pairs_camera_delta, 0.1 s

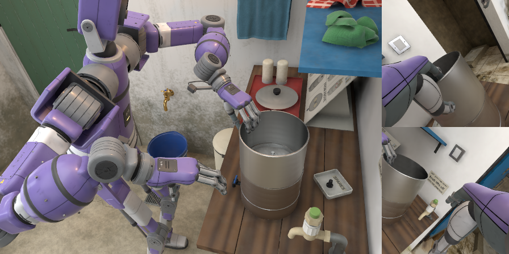R 14 143 701, 42 66 62, 90 -36 -23, 96, tips 15 -12 123, 21 106 124, 4 106 125, -13 107 122. L 163 0 942, 36 87 35, -50 -13 86, 31, tips 15 -23 124, 21 -69 125, 4 -70 126, -12 -70 121. Base. Camera 921, -12 -74 -66

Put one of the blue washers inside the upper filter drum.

R: position x=+0 y=+0 z=+0 | L: position x=-3 y=-20 z=-18 rotation rx=+0.4 ry=-0.3 rz=+0.2 grip=+1 thumb thumb_x=+0 thumb_y=+0 thumb_z=+0 index index_x=+0 index_y=-1 index_z=+0 middle middle_x=+0 middle_y=+0 middle_z=+0 ring ring_x=+0 ring_y=+0 ring_z=+0 | base forward=+0 left=+0 turn_left=+0.0
